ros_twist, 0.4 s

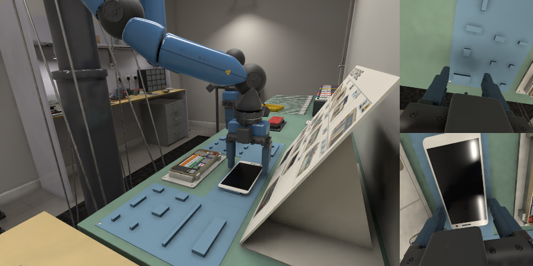R 505 21 19, 0 0 -100, -100 0 0, 82. L 379 236 67, 0 0 -100, 0 -100 0, 59. Base. Camera 666 -489 282, -49 82 -30, 86 50 -4

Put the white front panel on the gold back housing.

right_twist: {linear: {x: 0.001, y: 0.000, z: -0.001}, angular: {x: 0.00, y: 0.00, z: -0.01}}
right_gripper: {position: 0.069}
left_twist: {linear: {x: 0.000, y: 0.000, z: 0.000}, angular: {x: 0.00, y: 0.00, z: 0.00}}
left_gripper: {position: 0.059}
cmd_vel: {linear: {x: 0.000, y: 0.000}, angular: {z: 0.000}}
